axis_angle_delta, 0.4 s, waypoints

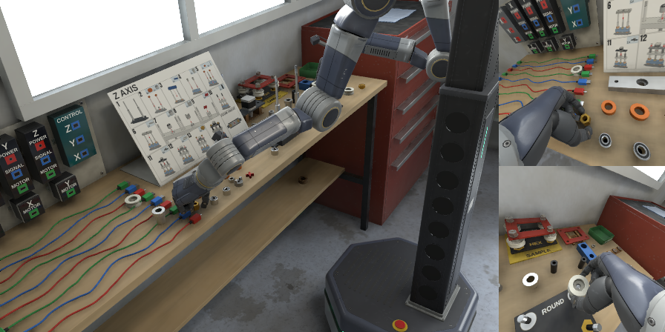R 439 -176 88, 27 21 -94, 62 -79 0, 24, tips 14 18 124, 15 69 125, 7 44 66, -10 42 59, -22 41 54. L 383 564 15, 19 -28 -94, -82 -57 0, 18, tips 15 -23 124, 15 -69 125, 6 -44 74, -10 -41 66, -21 -39 60. Base. Camera -366 1196 698, 56 -65 -51, -79 -61 -8

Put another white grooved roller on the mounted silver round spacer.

right position: 0.0 -0.1 -2.9; rotation: 0.85 -0.18 -0.50 0.1; gripper: 0.9; thumb: 0.0 0.4 0.0; index: 0.0 -0.4 -0.1; middle: 0.0 0.0 -0.1; little: 0.1 0.0 -0.1
left position: 0.0 0.0 0.0; gripper: 1.3; thumb: 0.0 -0.1 0.0; index: 0.0 0.0 0.0; middle: 0.0 0.0 0.1; ring: 0.0 0.0 0.0; little: 0.0 0.0 0.0
base: 0.0 0.0 0.0
